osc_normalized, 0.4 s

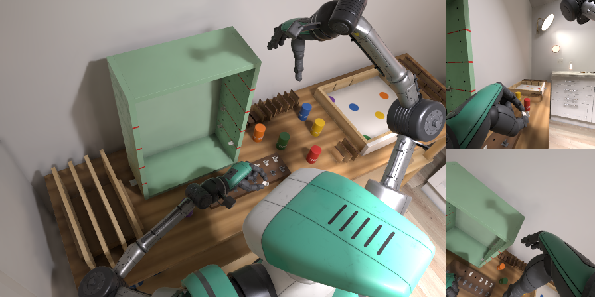R 467 -169 557, 0 0 -100, 100 0 0, 96, tips 15 -12 123, 21 106 124, 4 106 125, -13 107 122, -28 104 102. L 352 -117 184, -31 -73 -61, -56 66 -50, 1, tips 15 -35 124, 16 -60 125, 7 -44 69, -10 -41 61, -22 -40 55. Base. Camera -32 327 1126, 47 -34 -81, -46 -88 10

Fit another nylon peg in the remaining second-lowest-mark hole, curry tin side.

[0.000, 0.000, 0.000, 0.000, 0.000, 0.000, -1.00, 0.000, 0.000, 0.000, 0.000, 0.000, 0.000, 0.000, 0.000, 0.000, 0.000, 0.000, 0.000, 0.000, 0.000, 0.000, 0.152, -0.055, 0.037, -0.203, 0.332, 0.225, 1.00, 0.000, 0.000, 0.000, 0.000, 0.000, 0.000, 0.000, 0.000, 0.000, 0.000, 0.000, 0.000, 0.000, 0.000, 0.000, 0.000, 0.000, 0.000]
